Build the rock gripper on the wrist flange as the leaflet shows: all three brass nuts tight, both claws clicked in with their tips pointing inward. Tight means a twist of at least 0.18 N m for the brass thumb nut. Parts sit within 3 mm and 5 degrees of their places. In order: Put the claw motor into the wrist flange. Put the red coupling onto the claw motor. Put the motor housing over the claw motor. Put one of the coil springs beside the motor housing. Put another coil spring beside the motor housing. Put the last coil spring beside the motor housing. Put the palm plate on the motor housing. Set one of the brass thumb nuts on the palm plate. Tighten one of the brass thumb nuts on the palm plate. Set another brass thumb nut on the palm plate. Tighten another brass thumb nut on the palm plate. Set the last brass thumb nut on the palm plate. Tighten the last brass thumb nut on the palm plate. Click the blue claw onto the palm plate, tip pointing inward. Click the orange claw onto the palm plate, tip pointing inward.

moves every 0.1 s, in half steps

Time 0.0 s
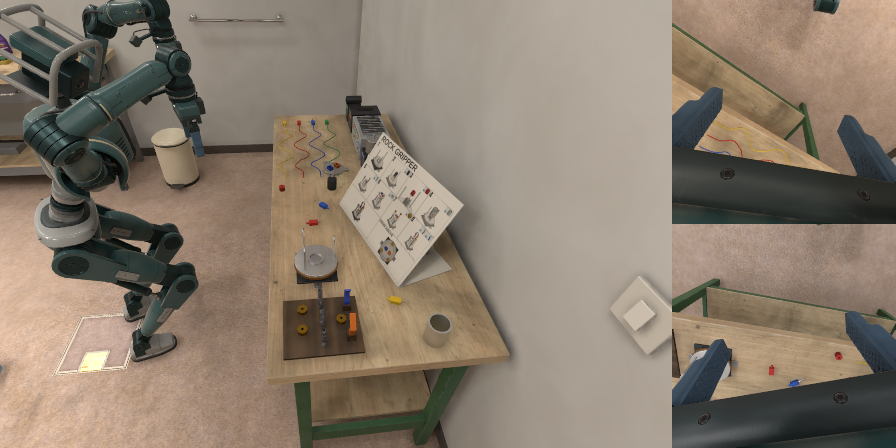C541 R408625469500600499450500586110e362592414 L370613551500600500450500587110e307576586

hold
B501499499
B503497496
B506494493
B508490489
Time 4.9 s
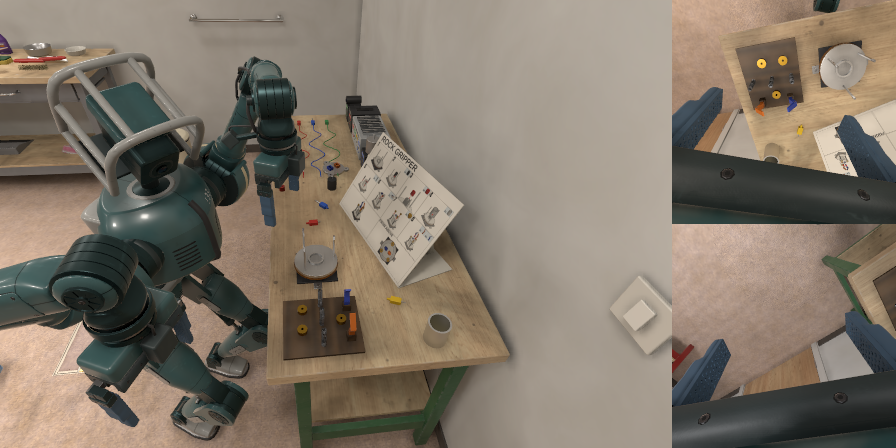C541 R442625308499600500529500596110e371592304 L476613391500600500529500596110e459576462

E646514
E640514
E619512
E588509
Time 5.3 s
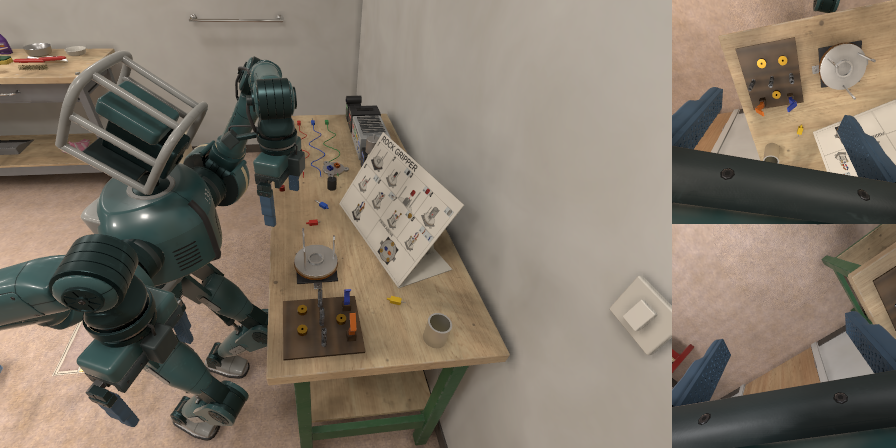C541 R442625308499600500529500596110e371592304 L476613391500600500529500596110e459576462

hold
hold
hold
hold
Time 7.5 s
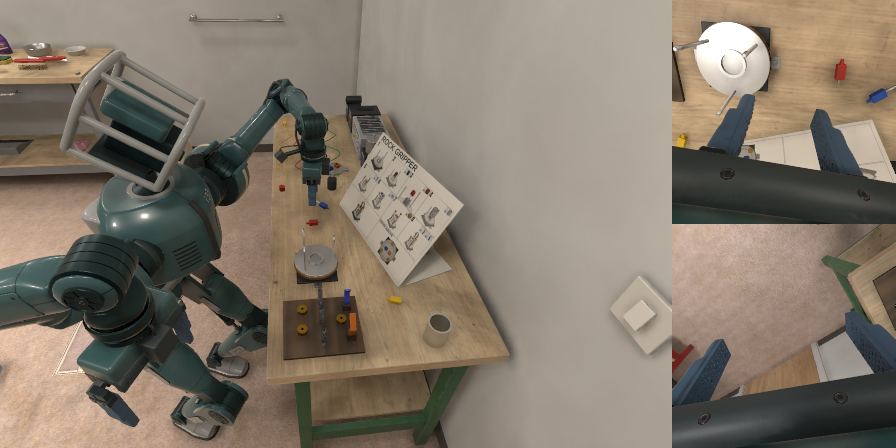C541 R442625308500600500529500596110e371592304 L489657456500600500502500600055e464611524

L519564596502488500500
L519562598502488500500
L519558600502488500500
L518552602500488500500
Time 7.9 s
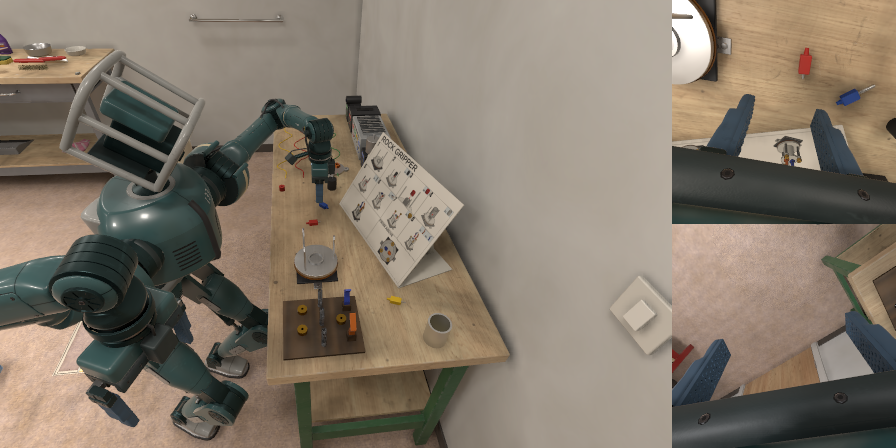C541 R442625308500600500529500596110e371592304 L493670477500600500494500600055e455631537

L520546604500488500500
L522538610502488500500
L522530614502486498500
L520520614502486498500e449548512
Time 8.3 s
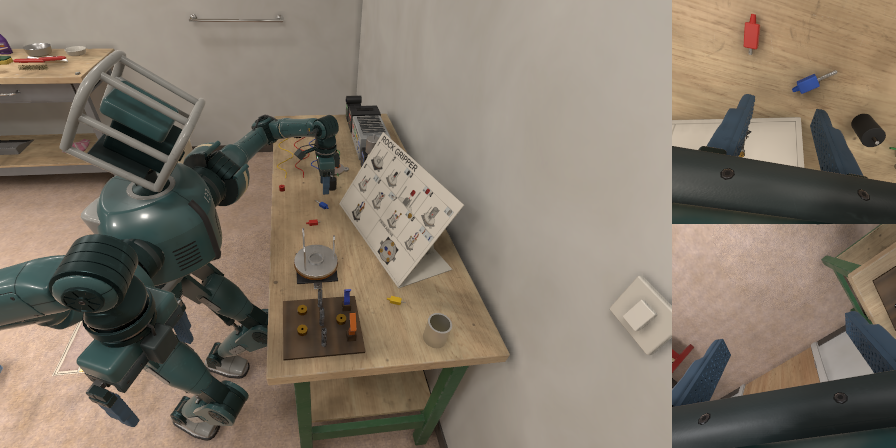C541 R442625308500600500529500596110e371592304 L497677499500600499484501599055e443649543

L519510616502486500500e457526509
L519500620502486500500e463508507
L519494618502486500500e469492508
L518490612502488500500e477482506
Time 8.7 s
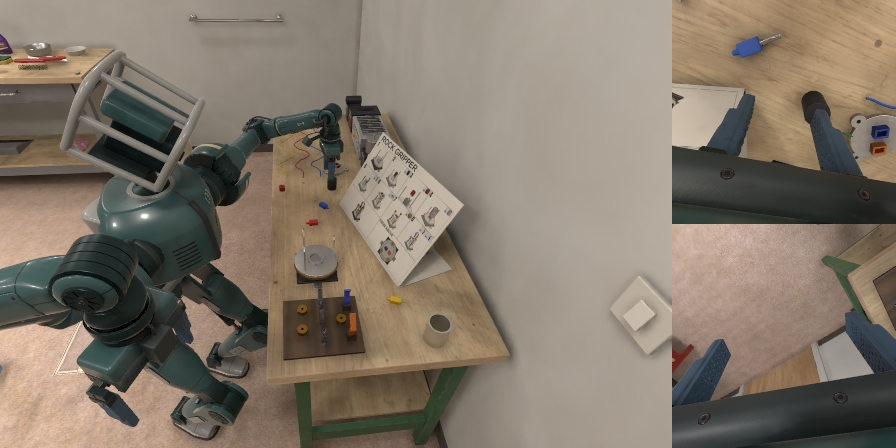C541 R442625308500600500529500596110e371592304 L500678523499600499474500597055e435653544

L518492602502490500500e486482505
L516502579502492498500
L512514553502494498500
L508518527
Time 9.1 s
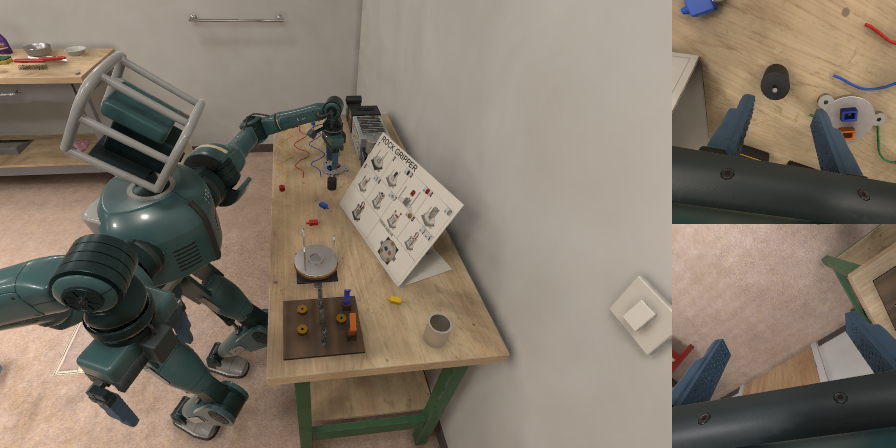C541 R442625308500600500529500596110e371592304 L502679538500600500469500595055e432650545

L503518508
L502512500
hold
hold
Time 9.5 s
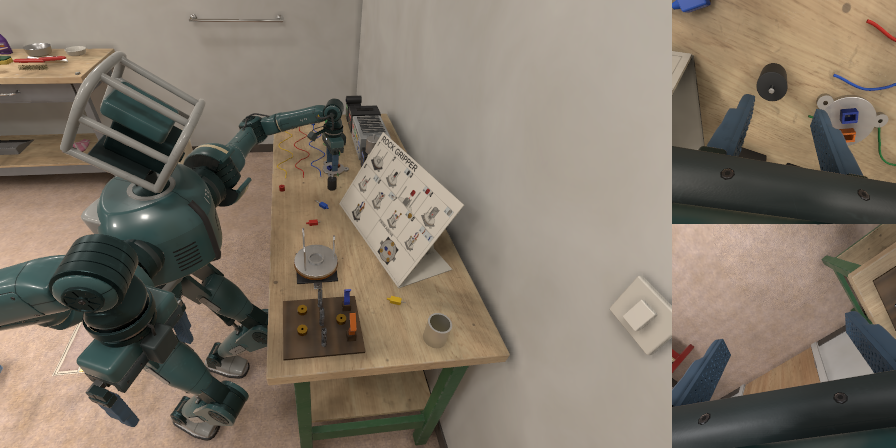C541 R442625308499600500529500596110e371592304 L502681538500600500469500595055e432650545

hold
hold
hold
L511504513
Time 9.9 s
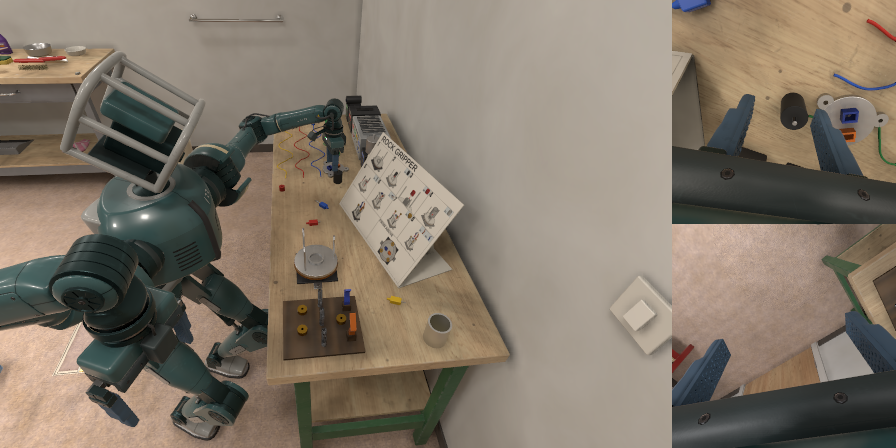C541 R442625308499600500529500596110e371592304 L503681538500600500469500595055e432650545

L522508526
L530516534
L528524534
L518542523
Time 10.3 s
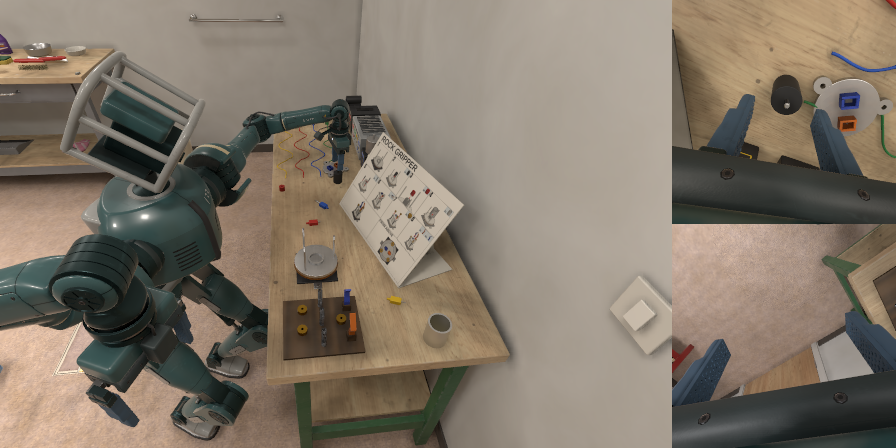C541 R442625308499600500529500596110e371592304 L508685545500600500469500595055e435649545

L507558511
L500556502
L500544500
L500530500
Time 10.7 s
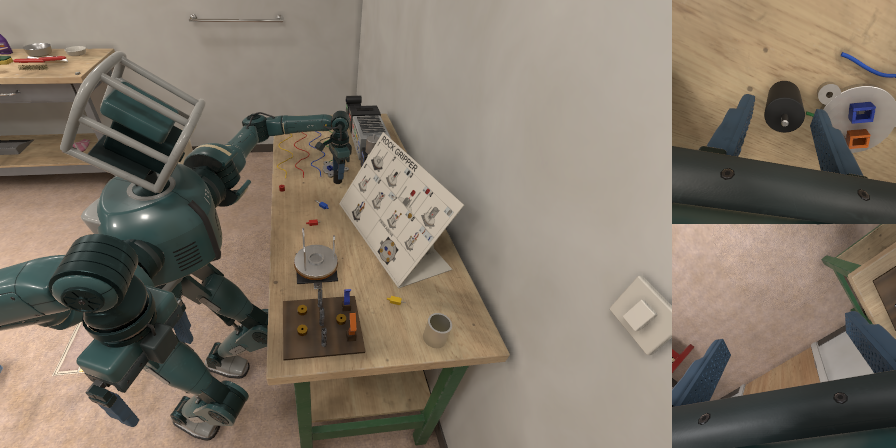C541 R442625308500600500529500596110e371592304 L509696546500600500469500595055e434649545

L500522500
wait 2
L500500500
hold
L500500500500500500474
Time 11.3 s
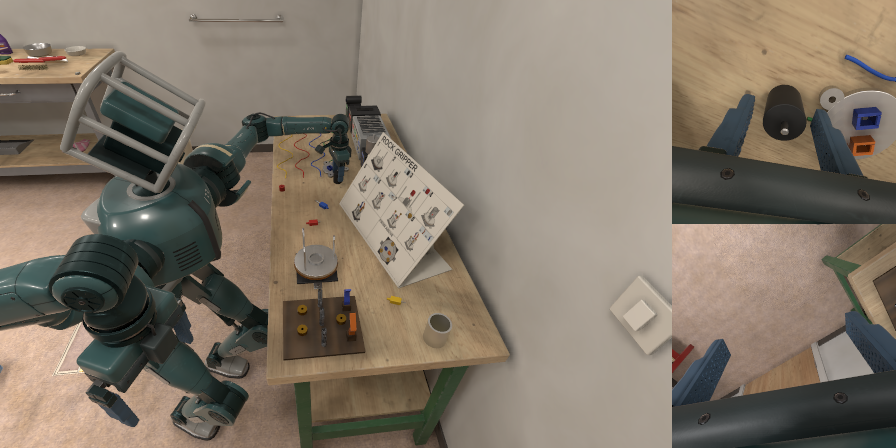C541 R442625308499600500529500596110e371592304 L509698546500600500469500595055e434649545

hold
hold
hold
hold
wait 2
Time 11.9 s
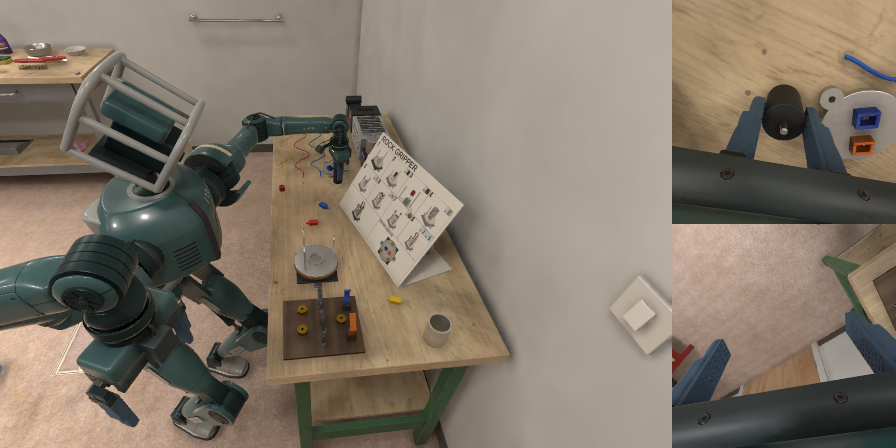C541 R442625308499600500529500596110e371592304 L509698546500600500469500595036e434649545

hold
L500496500
L498476496
L497454486500500500490
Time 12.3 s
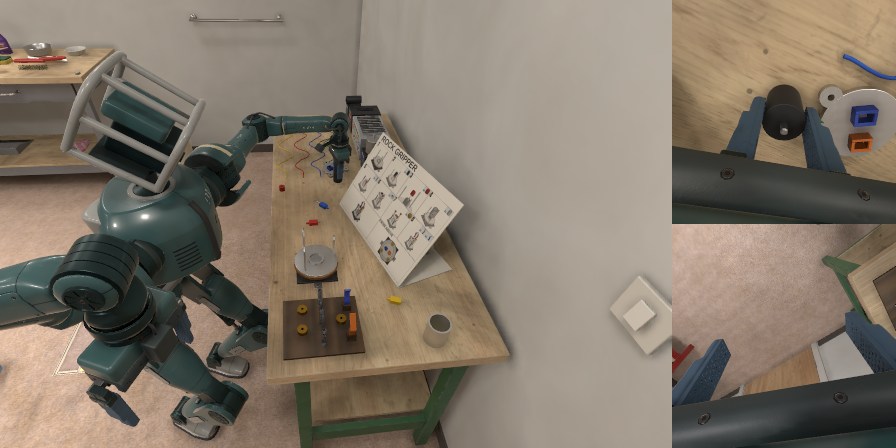C541 R442625308499600500529500596110e371592304 L509695545500600500469500595035e434649545

L494446451e502506498
L488450417500502500500
L486456399
L482460392
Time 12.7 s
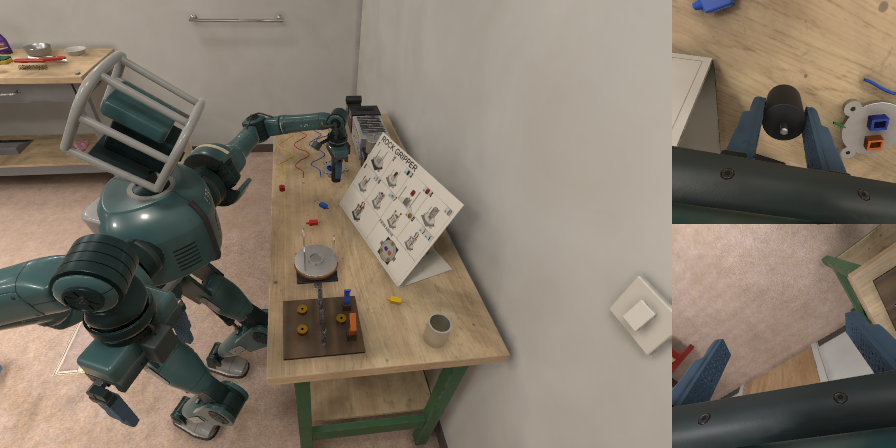C541 R442625308499600500529500596110e371592304 L506685528500600501470499595035e435649545

L482464390498502502500
L482466390498504502500
L482464388
L482464388500502500500
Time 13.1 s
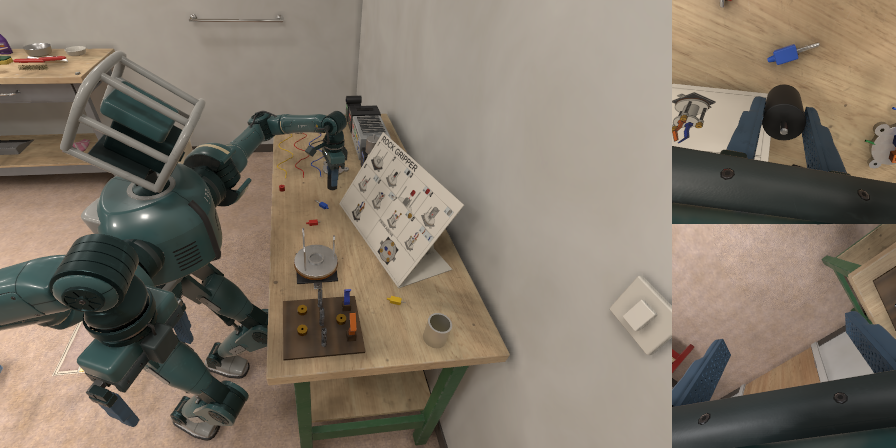C541 R442625308499600500529500596110e371592304 L502678506500600500472500596035e440646544

L484464389500504500500
L484464391
L482464388498502502500
L482464388498502502500e567460467
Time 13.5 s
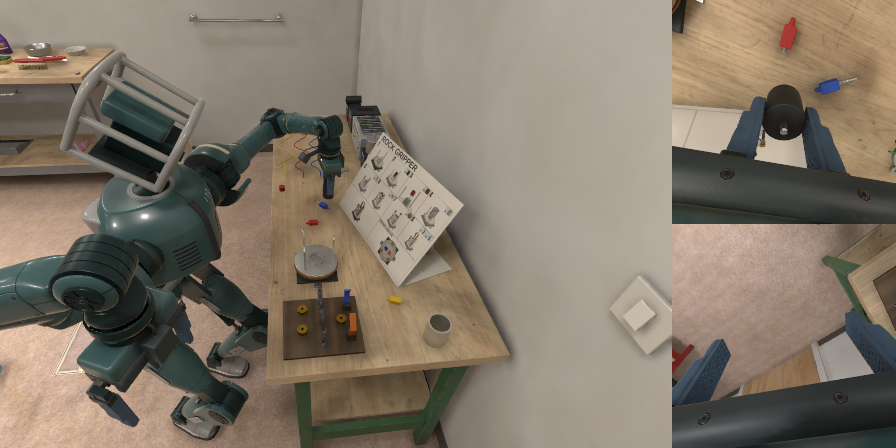C541 R442625308499600500529500596110e371592304 L499671483500600501473499596035e453641539

L482464388e569454461
L482462390500502500500e570448453
L482464390498504500500e571448441
L484464391e567446435
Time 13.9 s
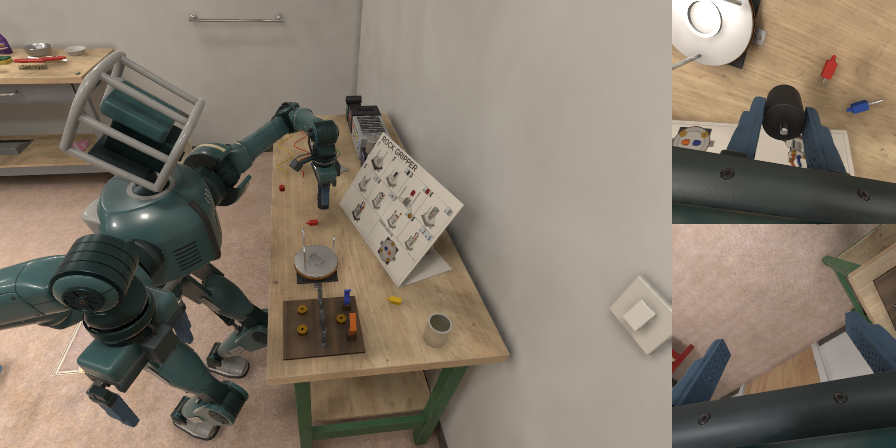C541 R442625308499600500529500596110e371592304 L495664461500600501476499597035e467631530

L484464389498502500500
L484464391500502500500
L483468402
L486474417498502500500
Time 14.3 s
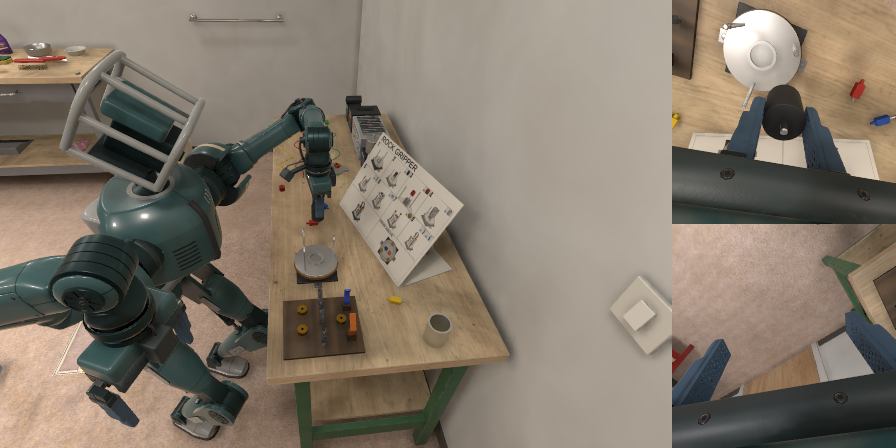C541 R442625308499600500529500596110e371592304 L492657440500600501477499597035e480620513

L492494447e519478457
L496516472e509492481
L499522490
L500518498
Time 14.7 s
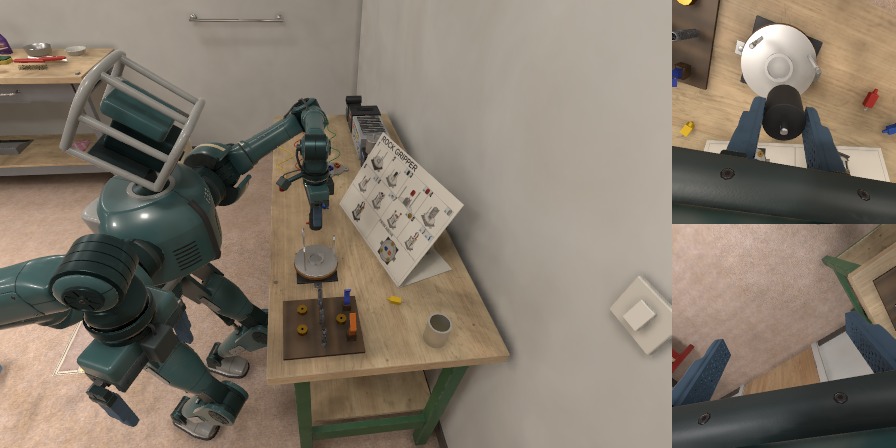C541 R442625308499600500529500596110e371592304 L491659434500600500477500597035e483618507

L500510500
hold
hold
hold
L501514492
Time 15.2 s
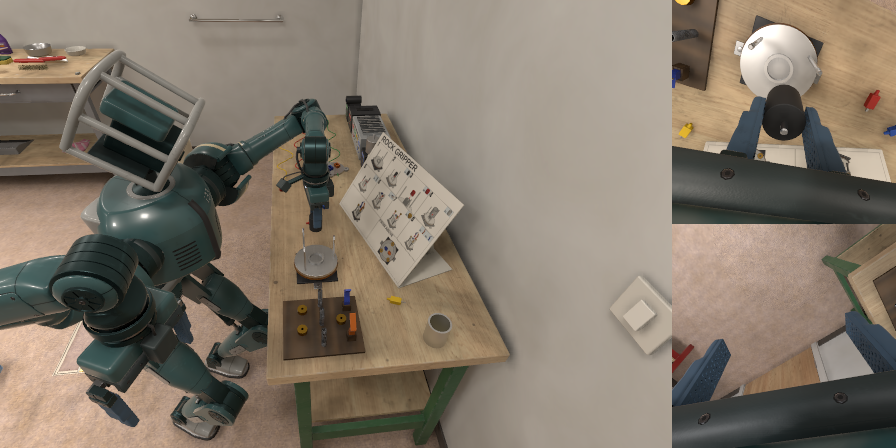C541 R442625308499600500529500596110e371592304 L491660434500600500477500597035e483619508

L501534484
L501558486
L500574496
L498578502
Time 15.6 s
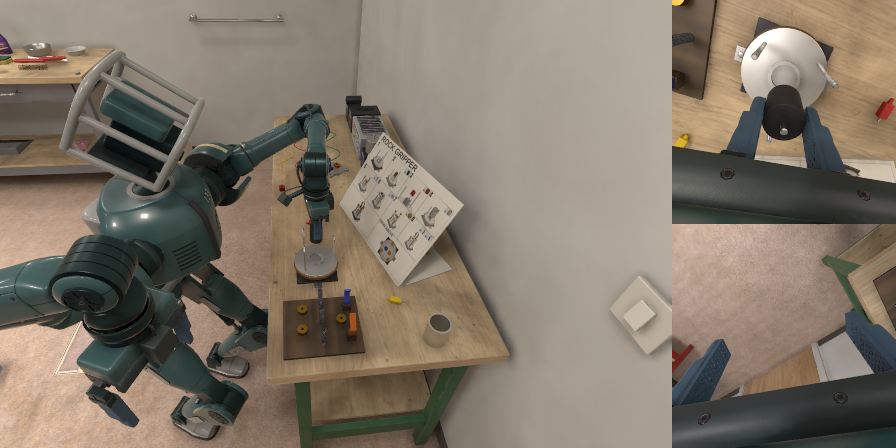C541 R442625308499600500529500596110e371592304 L491671432500600500477500597035e486623506

L498572502e504522502
L500554500e504518498
L500536500e502512500
L500524500500500500500e502508500
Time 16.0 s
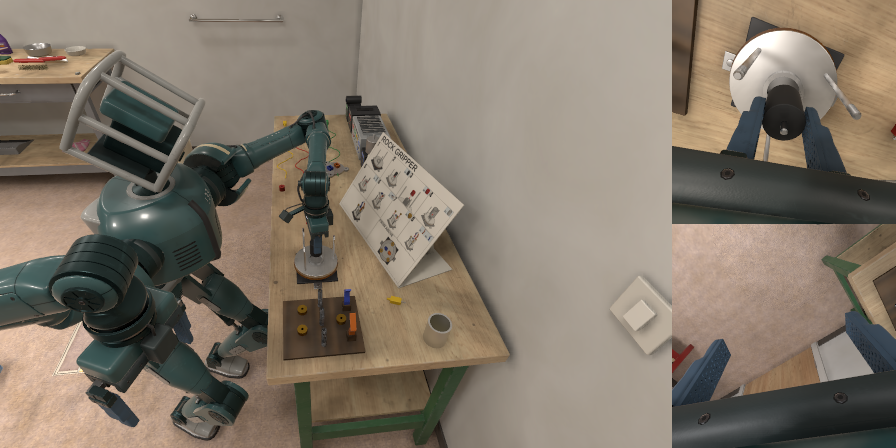C541 R442625308499600500529500596110e371592304 L491683432500600500477500597035e487627507

L500516500e502506498
hold
hold
hold
L500500500
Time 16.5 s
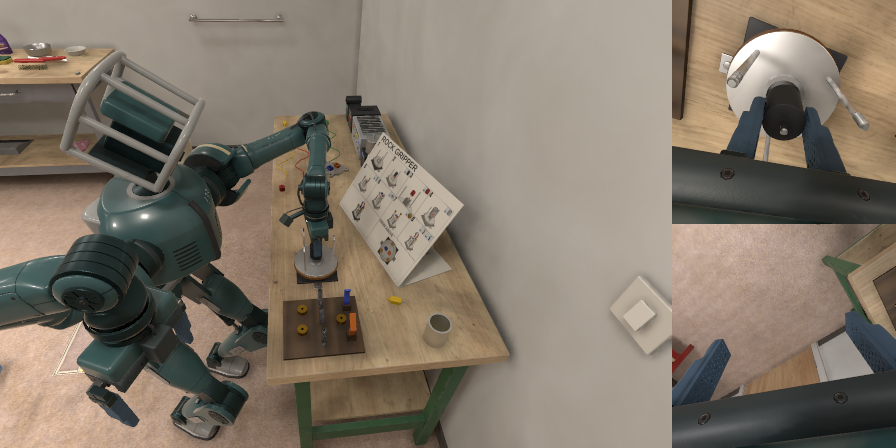C541 R442625308499600500529500596110e371592304 L491685432500600500477500597035e487628507

hold
L498504498
L498508498
L500510500
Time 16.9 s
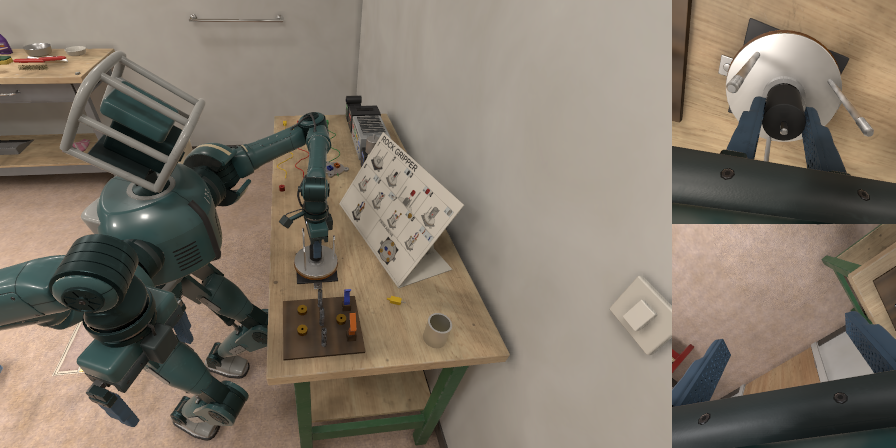C541 R442625308499600500529500596110e371592304 L491687431500600500477500597035e487628506

L500510500
L500510500
L500510500
L500508500
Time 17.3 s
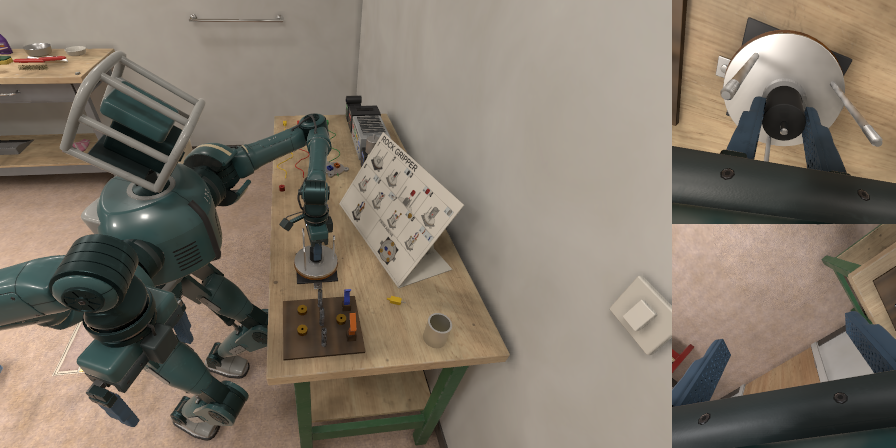C541 R442625308499600500529500596110e371592304 L491689431500600500477500597035e488630506

hold
hold
L500502500500500500511
hold
hold
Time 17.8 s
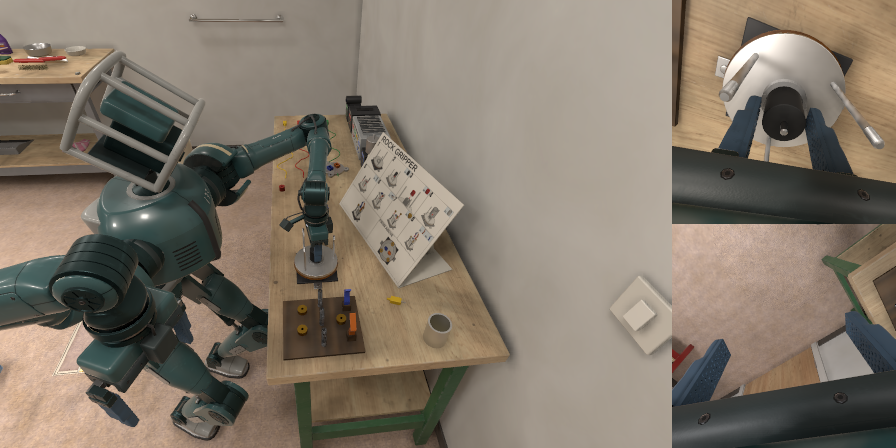C541 R442625308499600500529500596110e371592304 L491689431500600500477500597046e488630506

hold
L500486500
L500462500
L499440516
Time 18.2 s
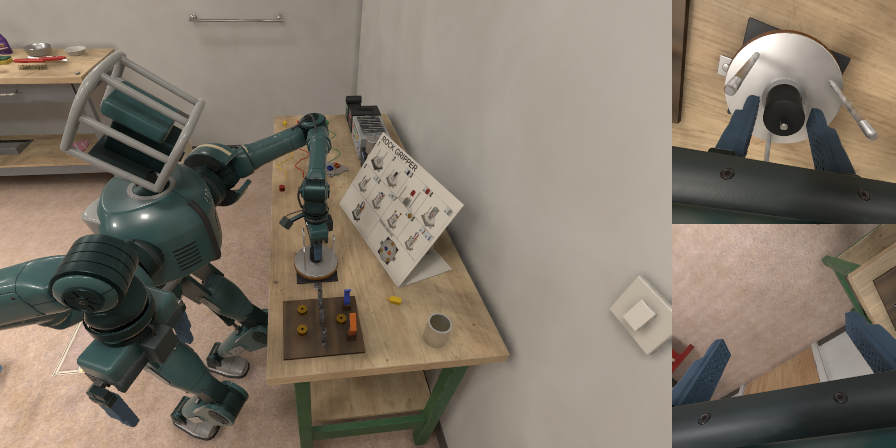C541 R442625308499600500529500596110e371592304 L491686431500600500477500597046e487629506

L495430544
L491446573500498500494
L489480597
L488508611500496502500
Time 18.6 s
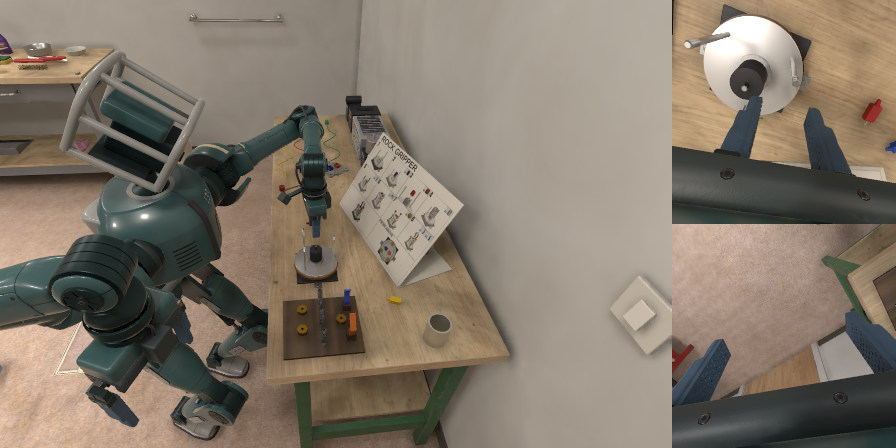C541 R442625308499600500529500596110e371592304 L489676445500600500476500597040e478628519

L485518617
L483520615502496500500
L479520615
L475520614502498500500
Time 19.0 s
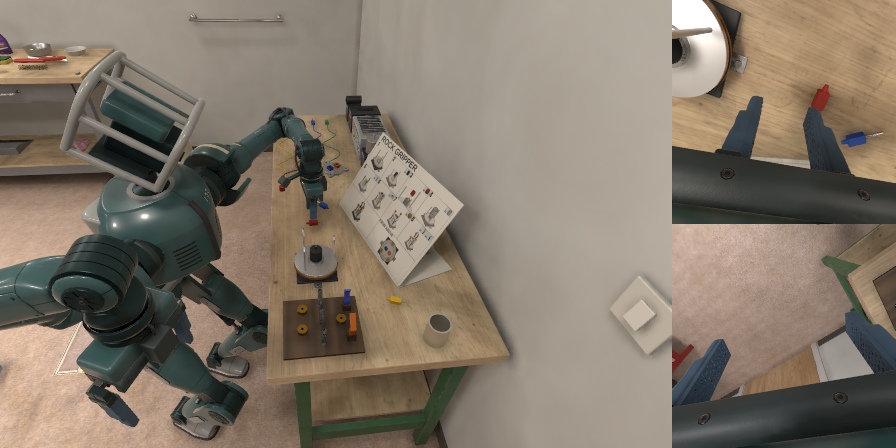C541 R442625308499600500529500596110e371592304 L486680469500600500474500597040e458639537

L469518614500498500500
L462518611502496500500e371560536
L456520609502496500500e368558522
L450520605e365540508
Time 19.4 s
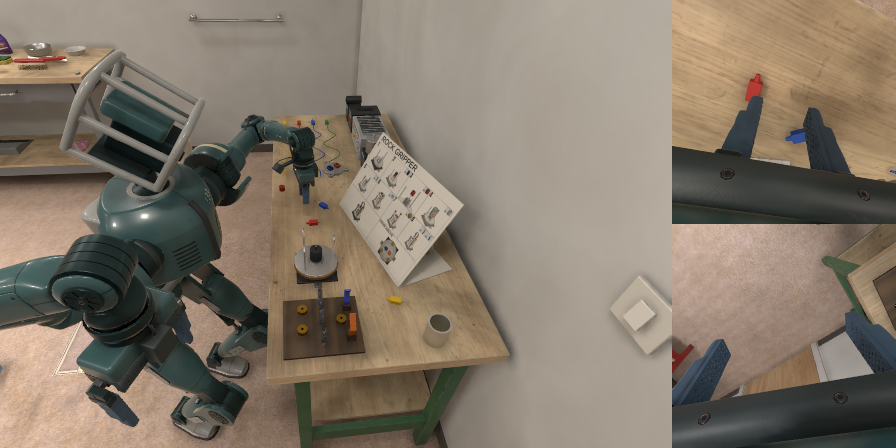C541 R442625308499600500529500596110e371592304 L478684492500600499472501596040e430651545

L444520602502496500500e354510499
L440518600e351488487
L436518600502496500500e352468473
L439516596e372464462
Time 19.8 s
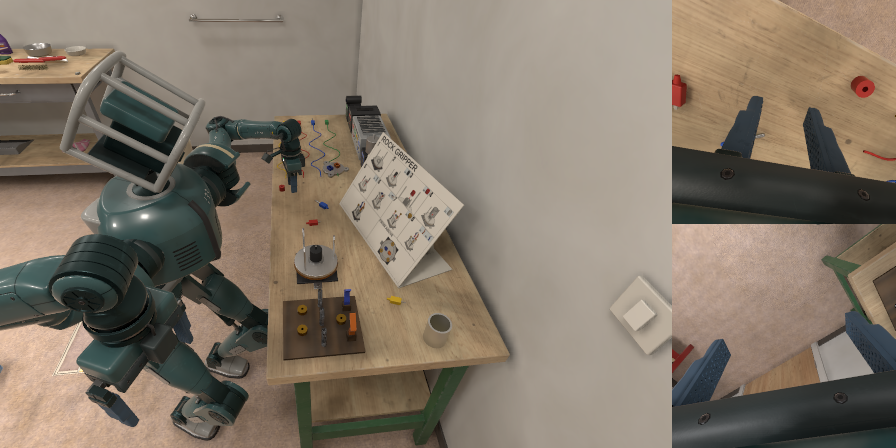C541 R442625308499600500529500596110e371592304 L466688512500600500469500595040e399651543

L441516594502496500500e395482458
L448520578e419502462
L462526553e448512472
L480526531
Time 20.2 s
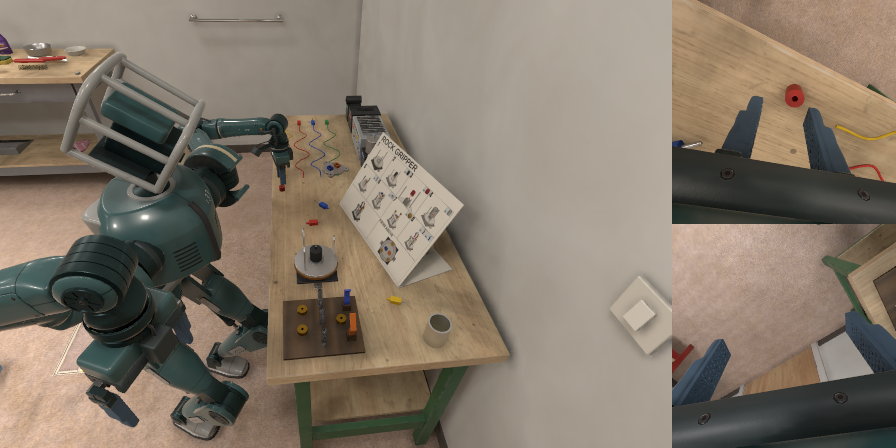C541 R442625308500600500529500596110e371593304 L455692528500600500468500595040e381649535

L493526514
L498520504
hold
hold
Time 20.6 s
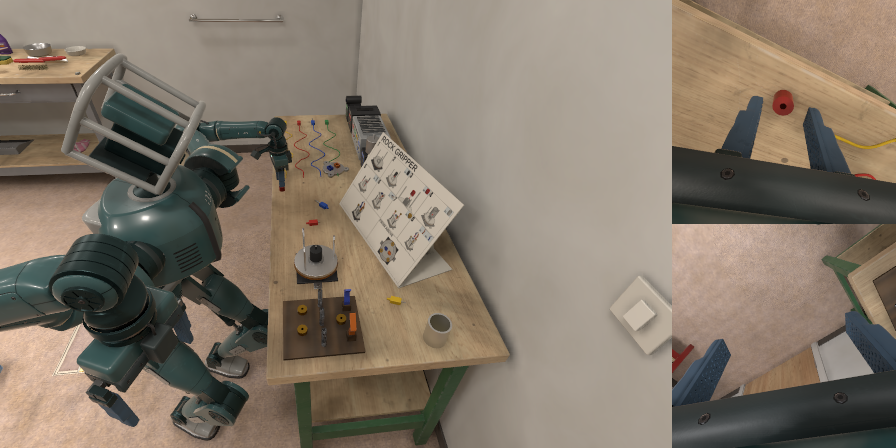C541 R442625308499600500529500596110e371593304 L454696530500600500468500595040e380650534

hold
L504512500
L508524503
L506530502
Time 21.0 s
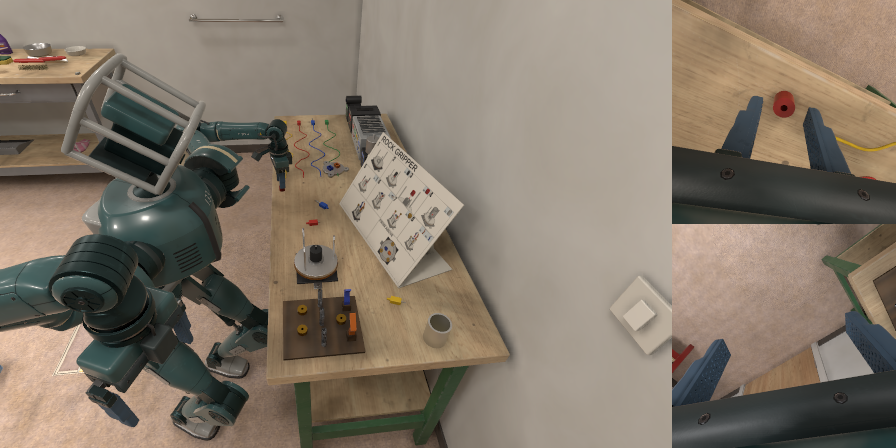C541 R442625308499600500529500596110e371593304 L455698530500600500468500595040e380650534

L502530500
L500524500
L500516500
hold
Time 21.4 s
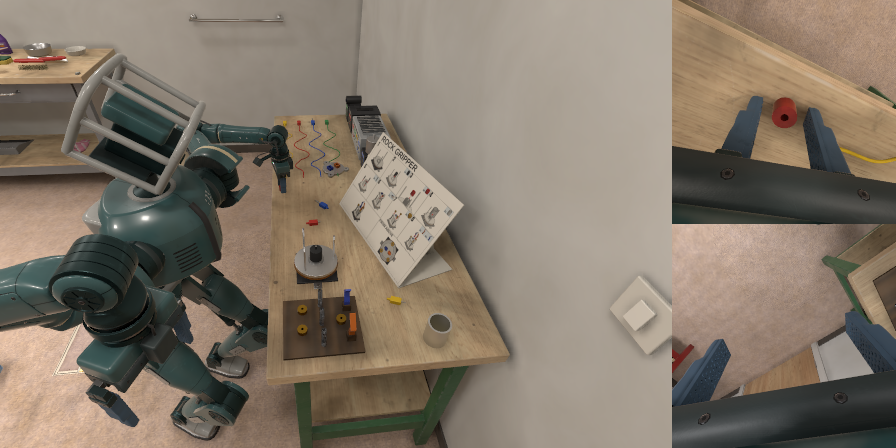C541 R442625308499600500529500596110e371593304 L455703530500600500468500595040e380650534

hold
L500500500
hold
L500500500500500500474
hold
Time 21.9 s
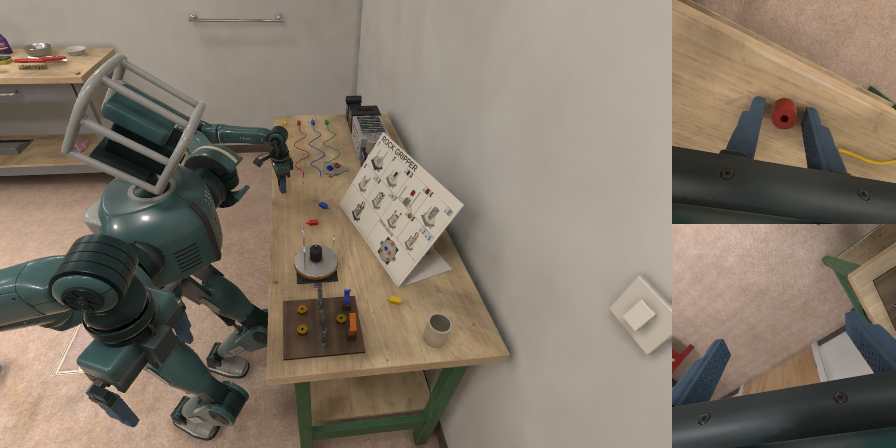C541 R442625308499600500529500596110e371593304 L455703530500600500468500595031e380650534

hold
hold
hold
hold
L500496498500500500492
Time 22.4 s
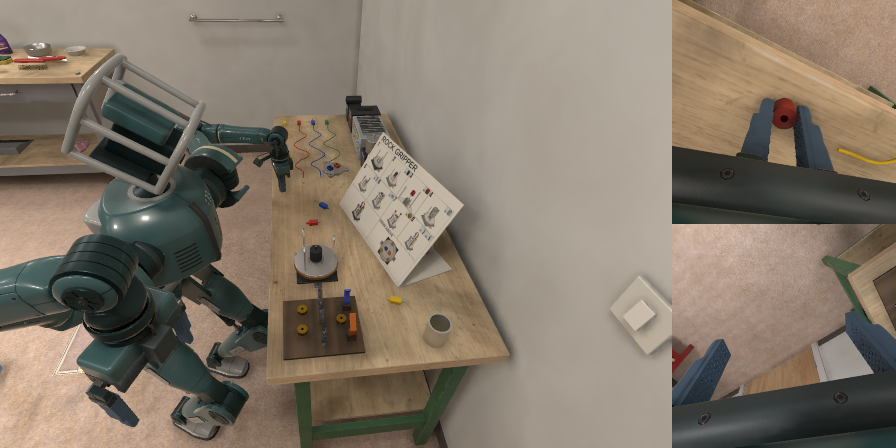C541 R442625308499600500529500596110e371593304 L455703530500600500468500595021e380650534

L504478494e506504502
L511458483
L531454454
L550464423
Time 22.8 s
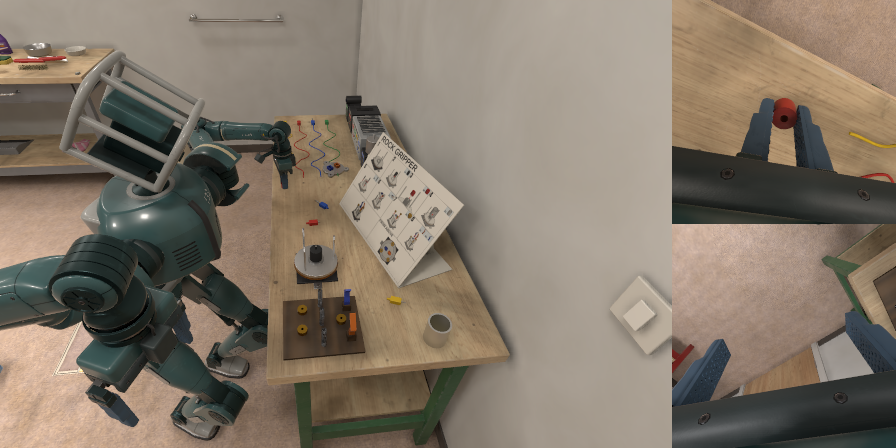C541 R442625308499600500529500596110e371592304 L460696524500600501468499595021e384650536

L561470408e599494545
L561474404e615498541
L559474404
L561474402
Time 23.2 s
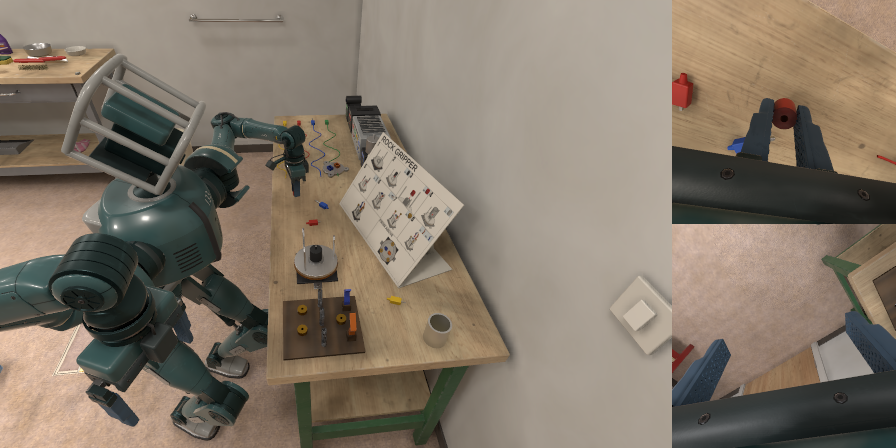C541 R442625308500600500529500596110e371593305 L472690504500600501468499595021e408648545

L558476400
L552474398498498500500
L546474395
L538474395
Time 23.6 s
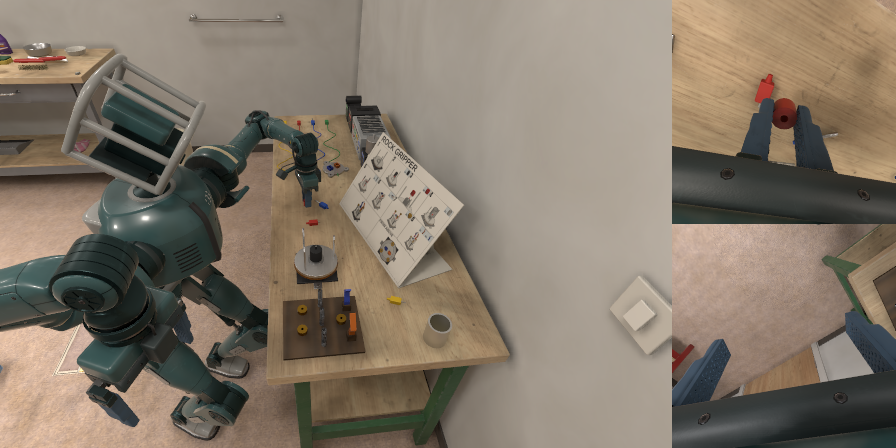C541 R442625308499600500529500596110e371593305 L483685483500600501467499594021e438645544

L532474390
L526474388
L521474385e624480425
L516474387e611472416
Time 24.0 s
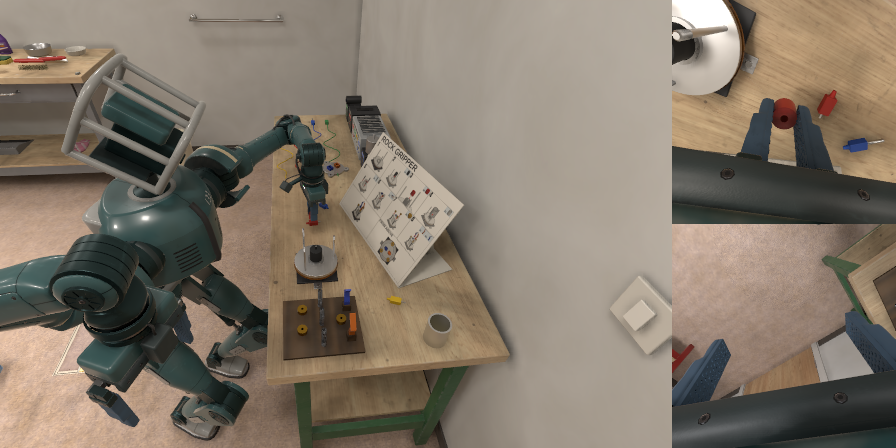C541 R442625308499600500529500596110e371593304 L488679459500600501467499594021e466643532

L514474389
L512476391
L512478397
L509482410
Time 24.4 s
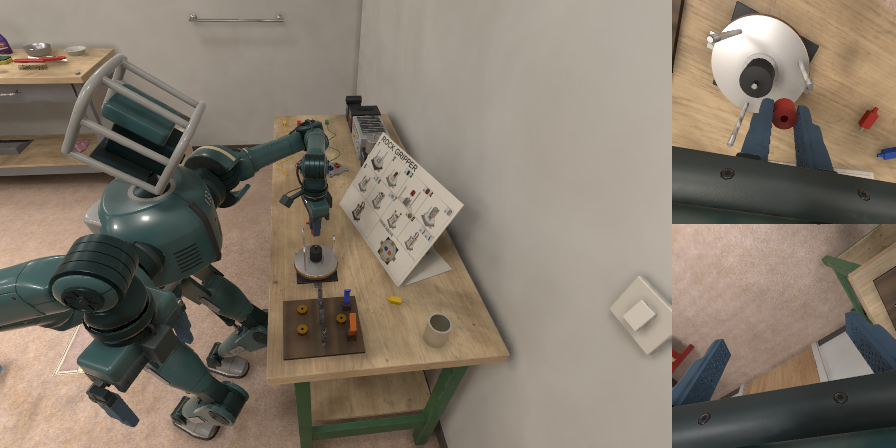C541 R442625308499600500529500596110e371593305 L490674437500600501467499594021e485637512

L506500442
L504518470
L503524490
L500518496
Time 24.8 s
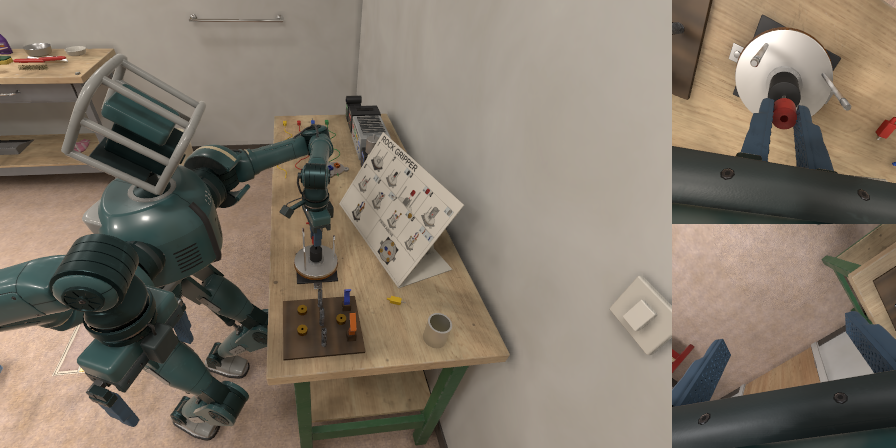C541 R442625308499600500529500596110e371593305 L491677431500600500467500594021e490638505

L500512500
hold
hold
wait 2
L500500502
